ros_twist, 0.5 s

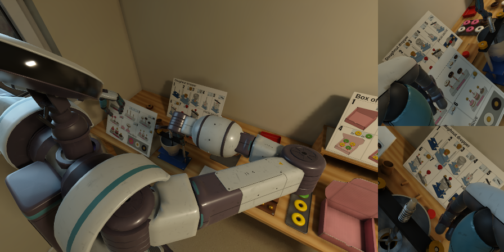R 477 53 1021, 0 0 -100, 88 47 0, 37, tips 16 27 153, 30 84 155, 6 84 155. L 342 445 1101, -1 1 -100, -91 42 1, 28, tips 21 -34 153, 30 -82 155, 5 -82 155. Base. Camera -7 -417 1775, 53 47 -70, 63 -78 -4

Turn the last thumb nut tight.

right_twist: {linear: {x: -0.014, y: -0.060, z: 0.000}, angular: {x: 0.00, y: 0.00, z: 0.00}}
right_gripper: {position: 0.031}
right_thumb: {thumb_x: 0.000, thumb_y: 0.001, thumb_z: 0.000}
right_index: {index_x: 0.000, index_y: 0.000, index_z: 0.000}
right_middle: {middle_x: 0.000, middle_y: 0.000, middle_z: 0.000}
left_twist: {linear: {x: 0.000, y: 0.000, z: 0.000}, angular: {x: 0.00, y: 0.00, z: 0.00}}
left_gripper: {position: 0.028}
left_thumb: {thumb_x: 0.000, thumb_y: 0.000, thumb_z: 0.000}
left_index: {index_x: 0.000, index_y: 0.000, index_z: 0.000}
left_middle: {middle_x: 0.000, middle_y: 0.000, middle_z: 0.000}
cmd_vel: {linear: {x: 0.000, y: 0.001}, angular: {z: 0.001}}
